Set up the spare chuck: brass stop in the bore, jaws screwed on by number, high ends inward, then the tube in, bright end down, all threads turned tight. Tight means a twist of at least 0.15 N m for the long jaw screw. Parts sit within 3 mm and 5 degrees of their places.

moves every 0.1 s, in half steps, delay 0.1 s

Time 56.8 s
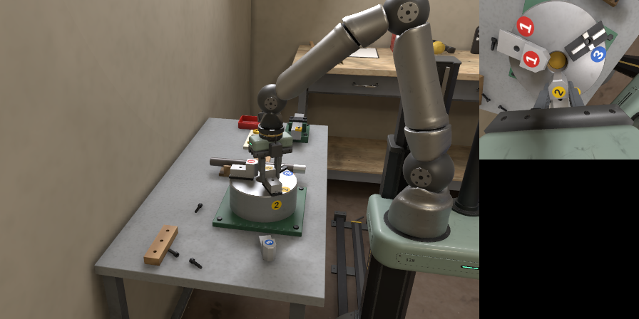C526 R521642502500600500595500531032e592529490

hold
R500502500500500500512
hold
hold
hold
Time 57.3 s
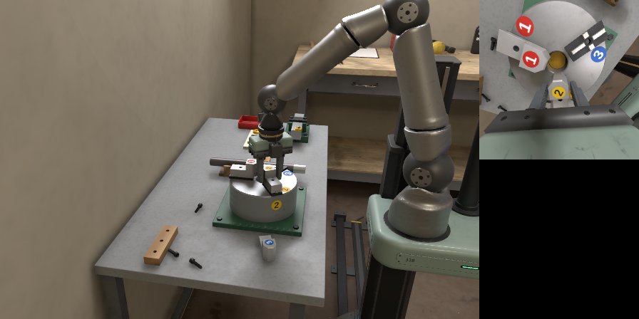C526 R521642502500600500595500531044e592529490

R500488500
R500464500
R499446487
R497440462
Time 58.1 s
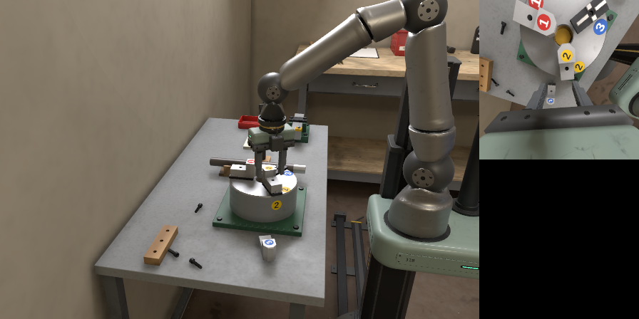C526 R520633483500600500596500527052e597527482

R494554406500514500500
R494562412500514500500
R495568416499512501500
R495570431499512501500
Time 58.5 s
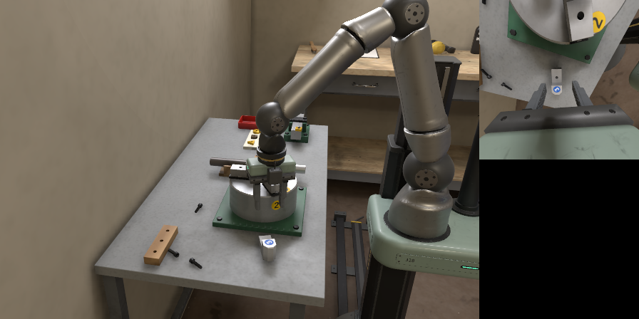C526 R518647463500600500599500517052e585531483

R497560453500510500500
R498546477
R500530494
R500514500
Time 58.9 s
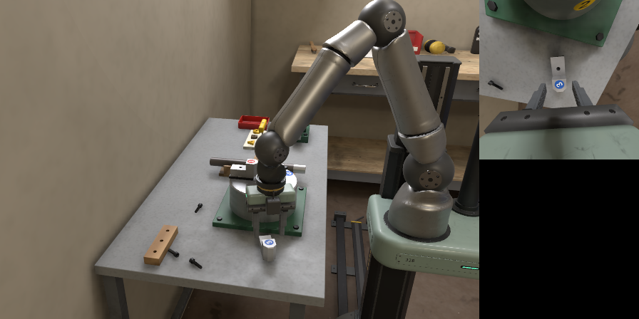C526 R518658457500600501599500513052e576534482

hold
hold
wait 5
R501518501
R501536501
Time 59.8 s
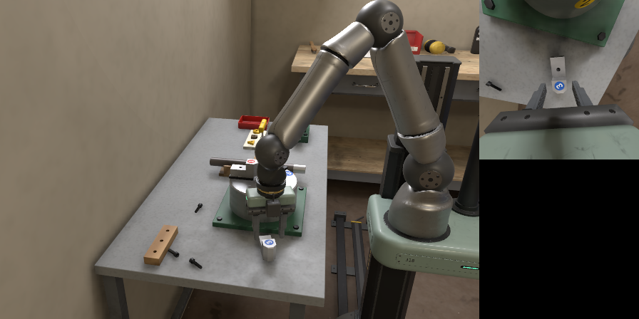C526 R518658457500600501599500513052e575535482

R500542500
R500538500
R500530500
R500520500
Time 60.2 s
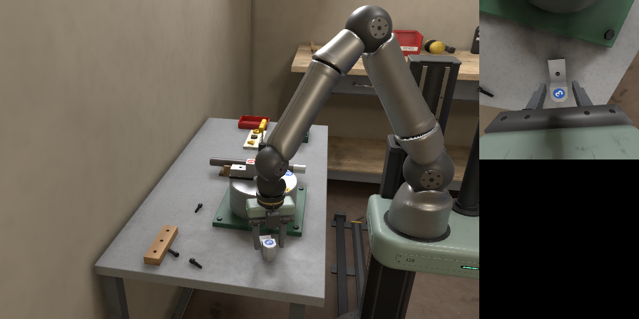C526 R518668457500600501599500513052e569538482

R500510500
hold
hold
R500500500500500500460
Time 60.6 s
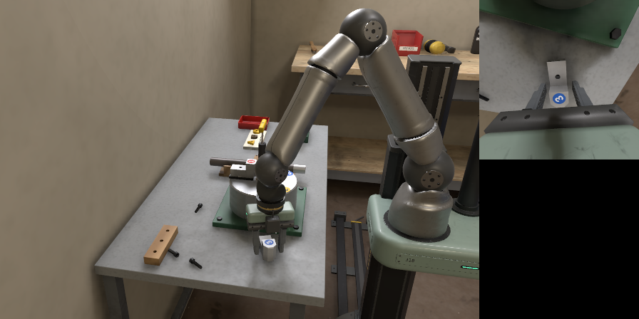C526 R518669457500600500599500513052e568539482

R500500500499500499460
R500500500500500500460
hold
hold
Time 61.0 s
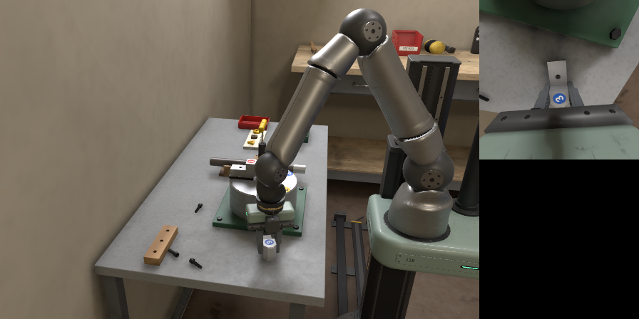C526 R518669457500600501599500513032e568539482

hold
R500476503500504500500
R500448506500510500500
R501424516500516500500
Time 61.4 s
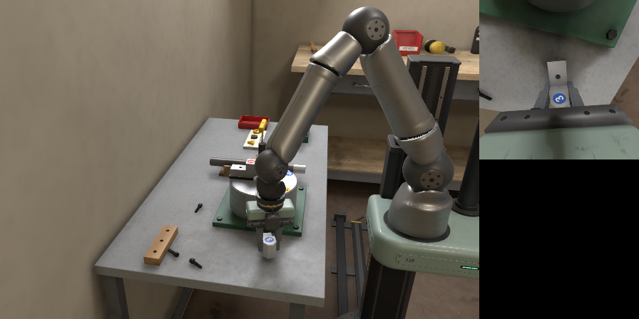C526 R518664458500600500600500509032e572536482

R502410531500520500500
R504408545500524500500
R505416555499526499500
R505424567500528500500
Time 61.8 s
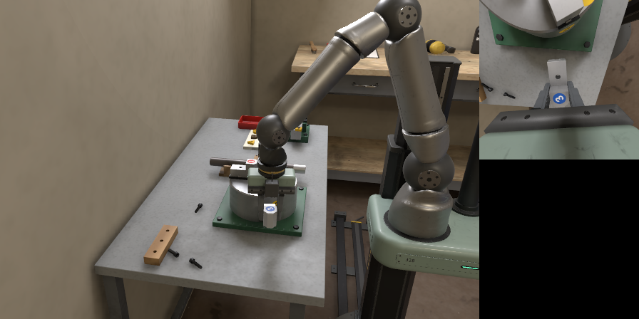C526 R519642469500600500599500488032e589529481

R506430574500528500500
R508436578500528500500
R507444584500528500500
R509450588501528499500
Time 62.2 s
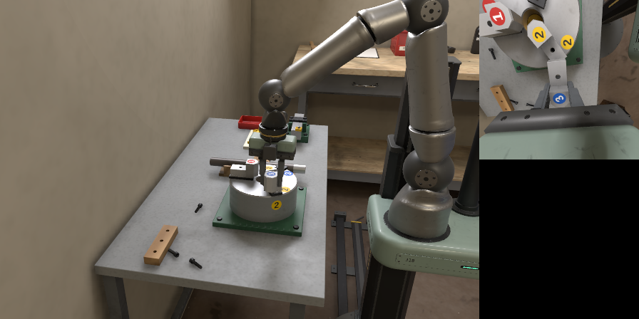C526 R521630484500600499595500470032e600527480

R509458591501528499500
R508470596500528500500
R508484599500528500500
R508506596501526499500
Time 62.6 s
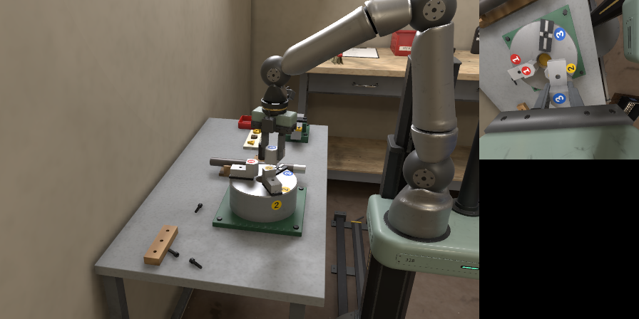C526 R523623506500600499586500450032e601526482

R509528588501524499500e479506536
R507550565501522501500e476510539
R504564540501520501500
R501554516500512500500
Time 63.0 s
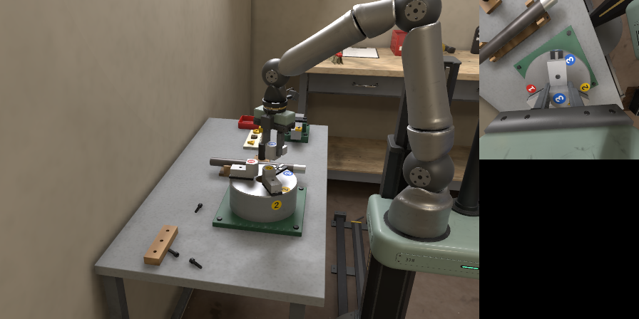C526 R524633520500600500577500436032e596528490

R500536506500506500500
R500518500
hold
hold
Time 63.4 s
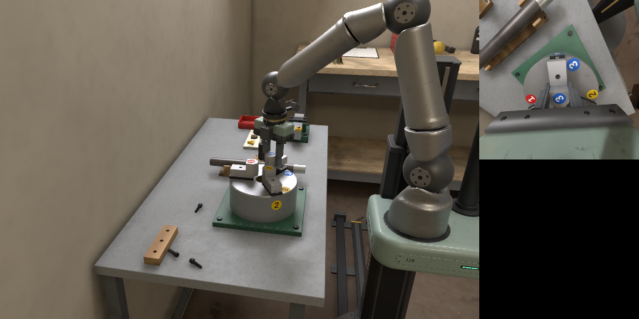C526 R524639521500600500575500434032e594529492

hold
R501508499501500499500
R503516497
R501518499501498499500
R500512500
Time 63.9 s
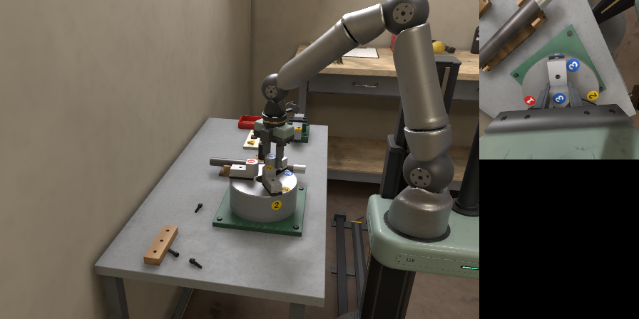C526 R525641521501600501575500434032e592530492

R500506500
hold
hold
R500502500500500500512
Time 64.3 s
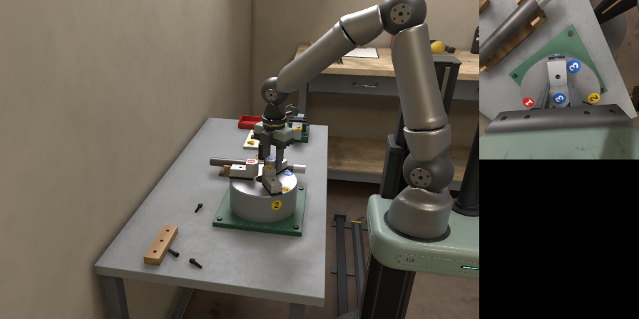C526 R525642521501600501575500434032e592530493

hold
hold
hold
R500488500
R500466500
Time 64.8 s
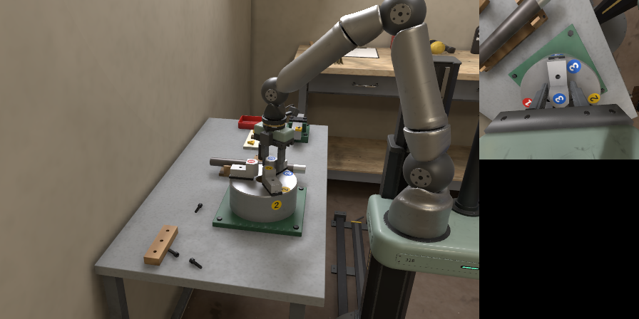C526 R525642521501600501575500434044e592530492

R493450490503508497500
R478442474507522493500
R460452455510534488500
R447474438512540486500
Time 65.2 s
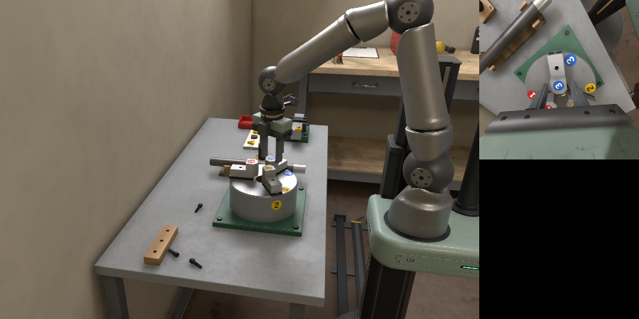C526 R521631517505600504567500426044e592529488

R439496426512544483500
R437506422512546481500
R437514422509548478481e404542506
R439520420506550478500
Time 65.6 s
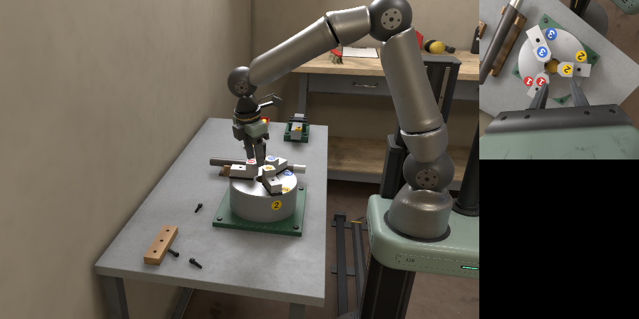C526 R508630500521597509539500408044e574536489

R439526423506550478500
R442528420504550477500
R443530422501550477500
R442534420499550476500
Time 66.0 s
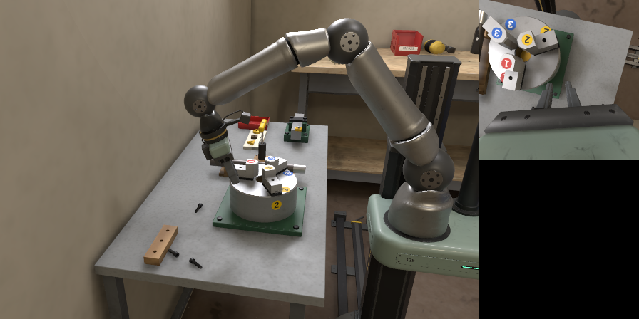C526 R494635483540592500501500400025e552551486

R439538420496550476500
R440540422494550479500
R441546423492548480500
R444552426489546480500
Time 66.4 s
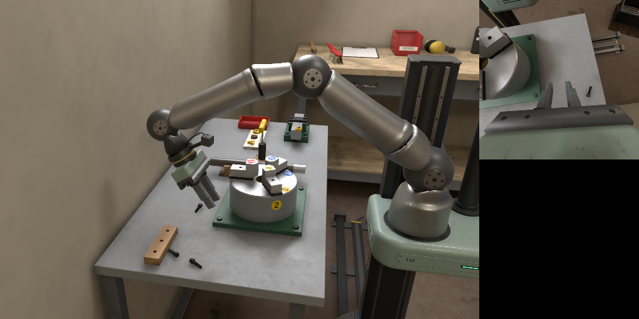C526 R481644465553583480464501407025e535572482

R448558433489542483500
R458564446489538486500
R471558464492530491500
R485544484494518497500
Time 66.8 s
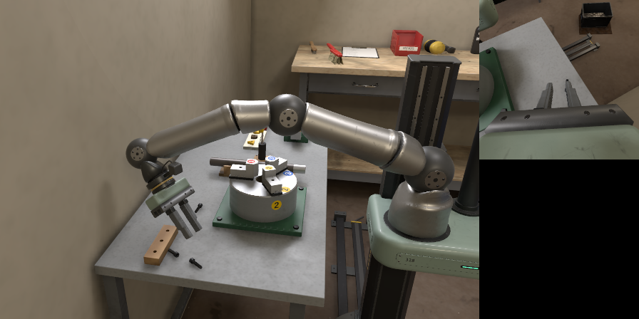C526 R470659451553573457436501423025e526592481

R496526496497508500500e497514514
R500514500497502500500
hold
hold
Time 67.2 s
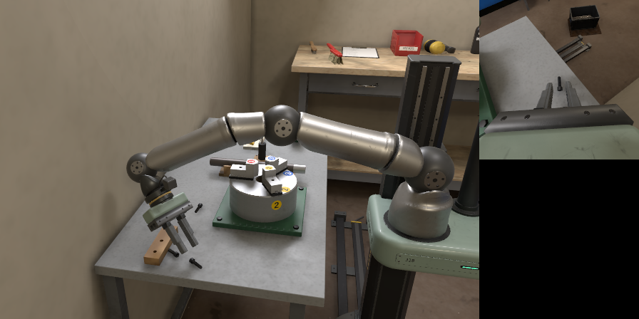C526 R470662451552572454434500425025e526594483

hold
R504520496
R509538492
R509540492
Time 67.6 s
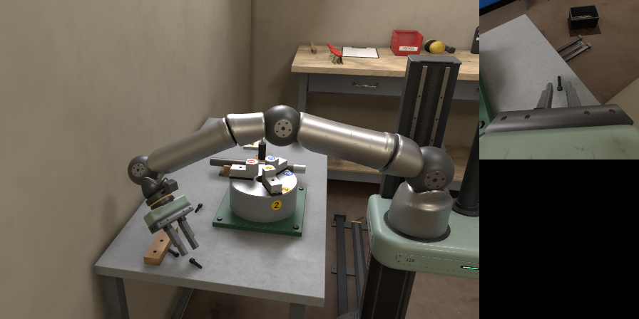C526 R471666450552572454434500425025e525595482

R506528495
R503516497
hold
hold
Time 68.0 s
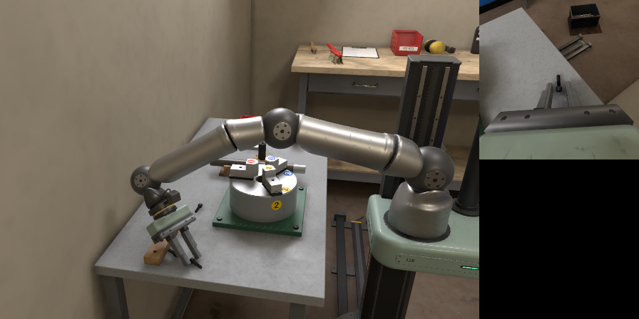C526 R471670449552572454434500425025e525596482

R500500500500500500475
hold
hold
hold
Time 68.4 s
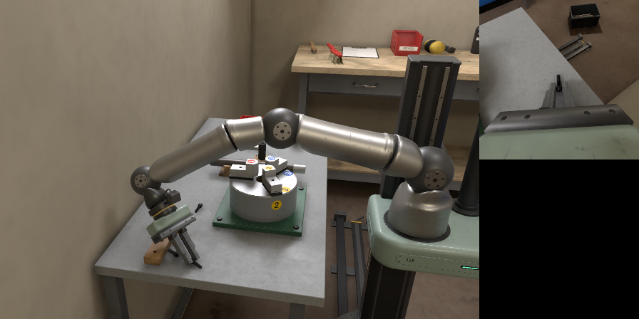C526 R471670449552572454434500425012e525596482

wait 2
R504478507504490504500
R508454517508476509500
R512440533511460517500
R514438547512446522500
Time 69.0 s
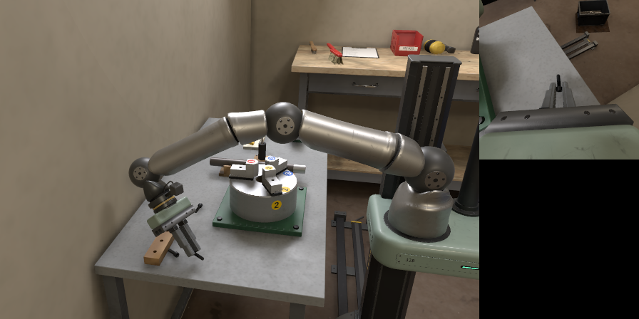C526 R473662453553578467448499415012e527588480

R515436551512442524500
R514442553509440527500
R514444553506440527500
R514446550503440527500
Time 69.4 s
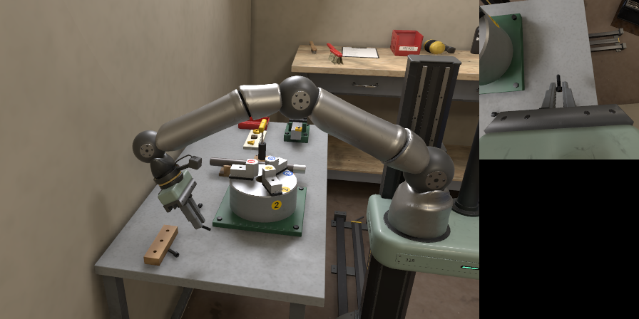C526 R476649465545589495491499400012e536570478

R513448548499442528500
R510450548496442528500e564422525
R510452546492442527500
R511452544489440527500
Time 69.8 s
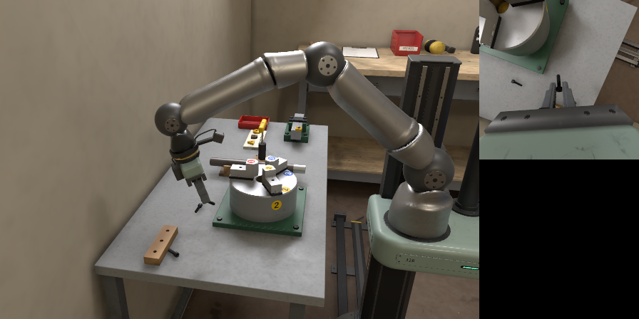C526 R479638475523597508536499407012e550552482

R511452544488442525500
R512454541485442522500
R513454540481440521500
R514454541478440518500
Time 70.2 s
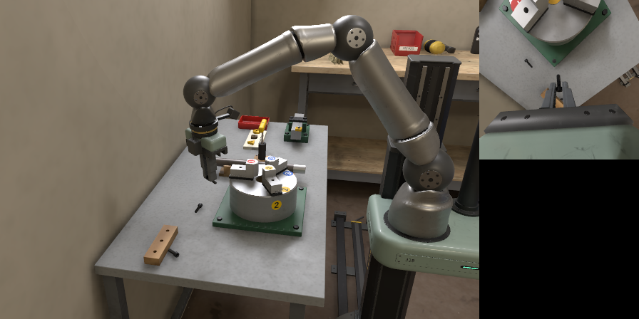C526 R482626486500600500577500436012e566541489

R516456543476442515500
R517458542474442513500
R521458543474440511500e532496552
R523460545473440506500
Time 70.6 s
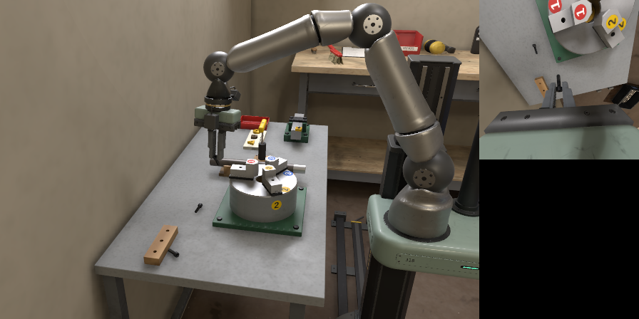C526 R487617495496598480597500477012e576537499

R525464547472440505500
R528468550472440502500
R532478558472440496500
R535490560472440494500
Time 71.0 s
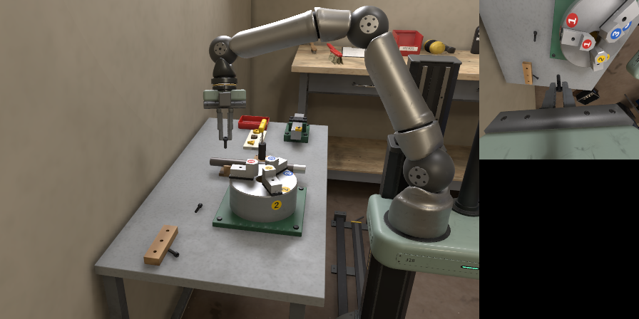C526 R492611505507592462599500517012e576542512

R535516555472442491500
R531540548475442488500
R522558532476444487500
R515562516482452487500
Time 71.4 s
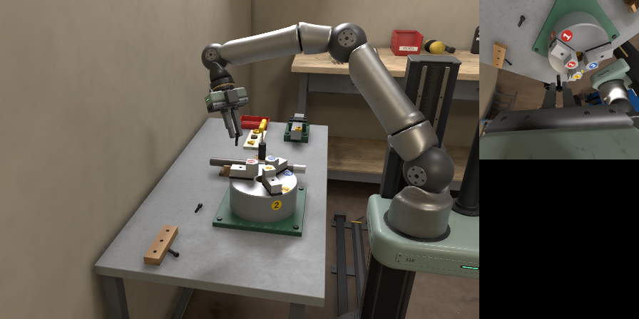C526 R499618516533582452582500557012e567556524

R508554506489468491500
R504538502496484496500e480530514
R503518500499494499500
R500506500
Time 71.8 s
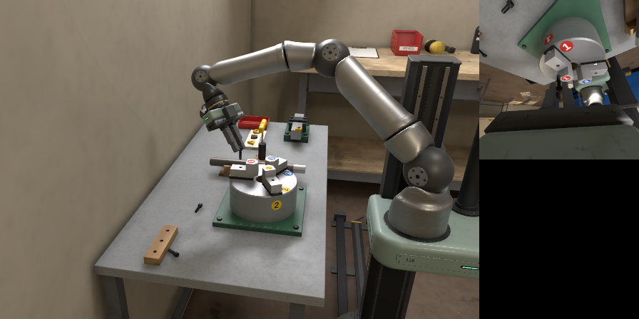C526 R500627517544577454572500570012e562563527

hold
hold
R499514499501500499500
R500526497
R500528497
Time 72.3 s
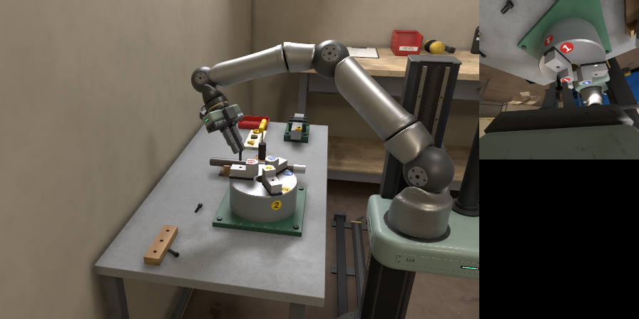C526 R500630516545577455572499570012e561564528

R501522499
R500518500
R500512500
R500506500
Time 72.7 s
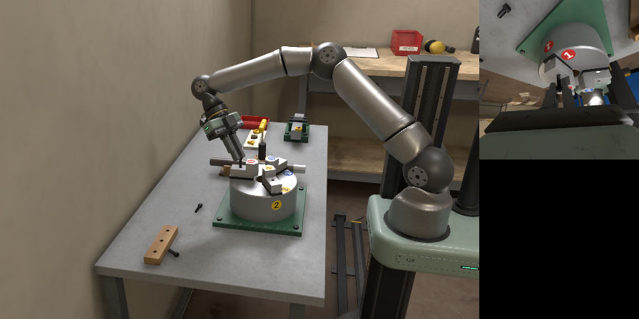C526 R500634516545577455572499570012e560565528

hold
hold
R500510500
R500518500500500500510
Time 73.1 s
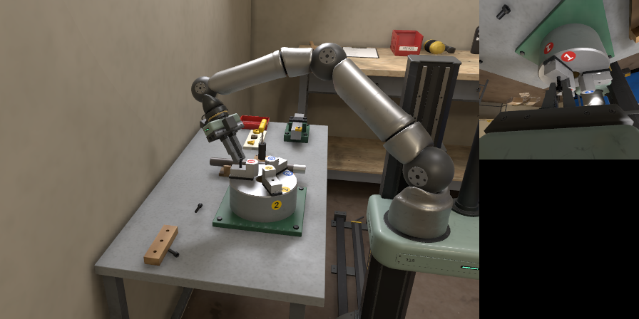C526 R500635516545577455572499570012e560565529

R500514500500500500507
R500504500
hold
R499496501
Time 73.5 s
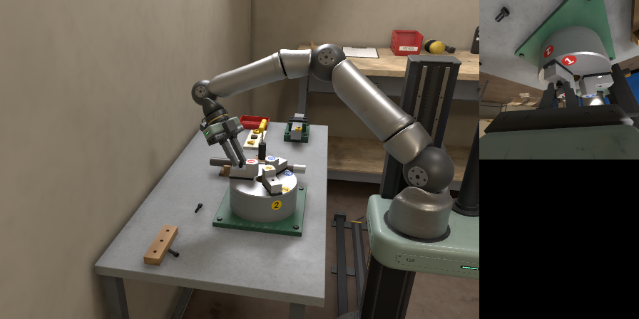C526 R500637516545577455572499570019e560566529

R493478507501502501500
R480466511504508504500
R455482504512526510500
R432510495522546515506
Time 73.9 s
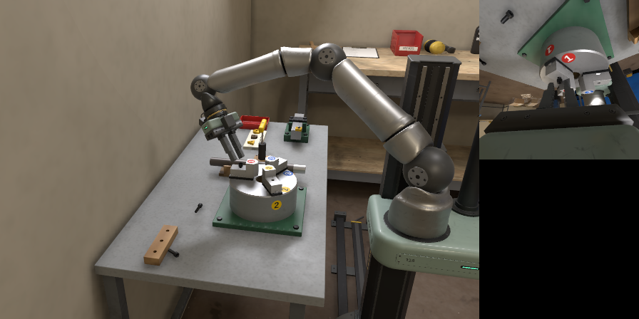C526 R495632518537581455578499563019e560565527

R430534489528554518500
R437548488532556517500
R444552487535558514500
R449554487535558511500
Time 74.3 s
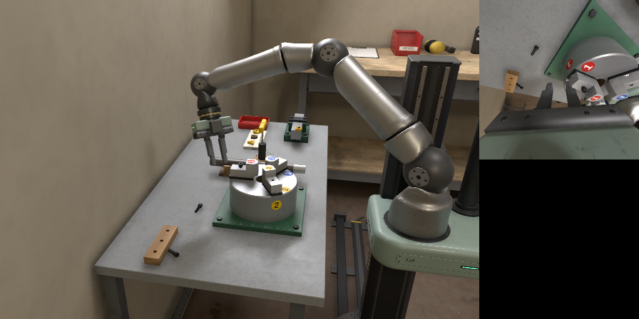C526 R482640516513592463595498530025e560559521

R454558489535558505500
R458560490535556502500
R465562492534552498500
R475560496530548497500
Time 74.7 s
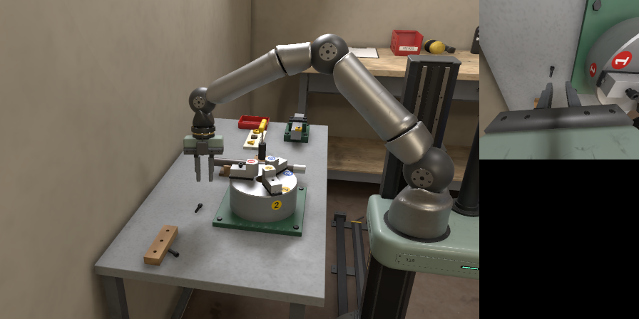C526 R472654513499599490598499482025e554558509

R484550498520532498500
R496536498511516498500e481514488
R499520501
hold
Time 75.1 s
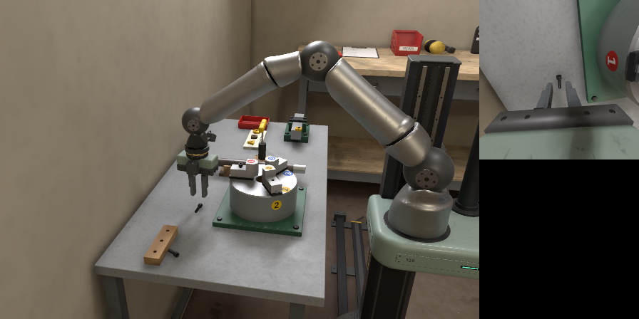C526 R470662513500600500594500466025e549561505

R500500500500500500500
R501500499
hold
hold
R500524500
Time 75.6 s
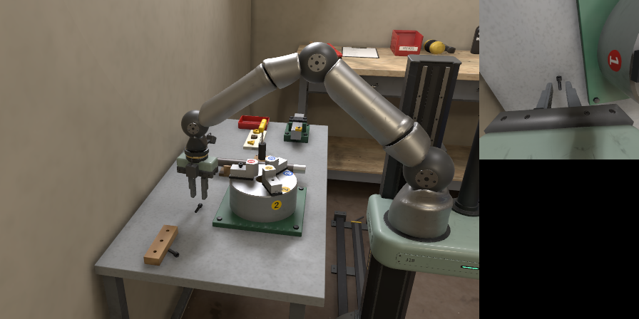C526 R470663513500600500594500466025e549561505

R503544500500502500500
R501544499
R500530500
R499518501
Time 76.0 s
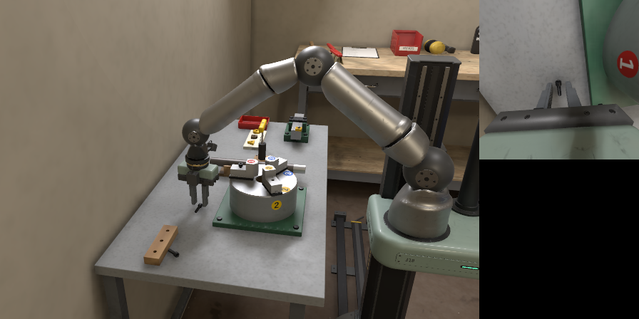C526 R470671513500600500594500465025e546564505

hold
hold
R500500500500500500475
hold
